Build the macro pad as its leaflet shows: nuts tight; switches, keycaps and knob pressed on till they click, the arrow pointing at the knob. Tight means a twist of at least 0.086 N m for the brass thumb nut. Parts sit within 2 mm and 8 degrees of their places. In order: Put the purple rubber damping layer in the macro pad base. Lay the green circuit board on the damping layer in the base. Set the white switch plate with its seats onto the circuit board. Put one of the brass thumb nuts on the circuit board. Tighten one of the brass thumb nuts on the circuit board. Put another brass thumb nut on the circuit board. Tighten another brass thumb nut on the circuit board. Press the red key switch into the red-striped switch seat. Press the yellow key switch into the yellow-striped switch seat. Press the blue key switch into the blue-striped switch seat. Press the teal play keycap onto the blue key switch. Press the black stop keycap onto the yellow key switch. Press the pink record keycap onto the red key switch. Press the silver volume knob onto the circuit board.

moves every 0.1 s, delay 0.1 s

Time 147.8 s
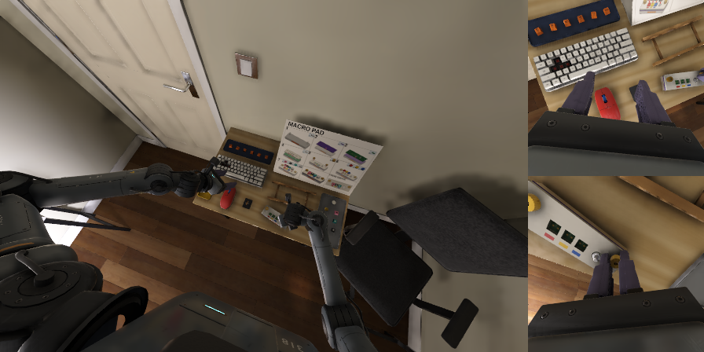C569 R528720275500600500599500516015e552653197 L464680316546581537563500423060e363593274

R499500500500556501500
R499500500500556501500
R499500500500556500500
R499500500500556500500
R499500500500556500500
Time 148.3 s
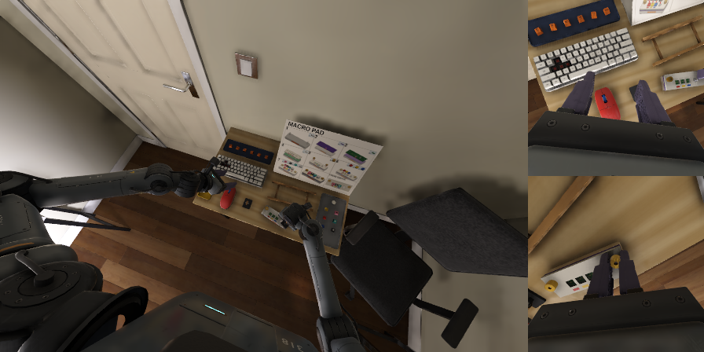C569 R528721275500600500560500420015e549654190 L464680316546581537563500423060e363593274

R499500500500556501500
R499500500500556501500
R499501500500556500500
R499501500500556500500
R499501499500557500500
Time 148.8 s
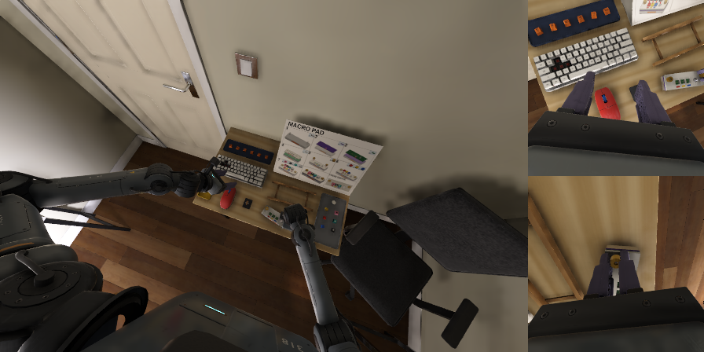C569 R528721275500600500457500410015e547654187 L464680316546581537563500423060e363593274

R499501499500556500500
R499501500500556501500
R499501500500556501500
R499501500500556500500
R499501500500557500500e487498510
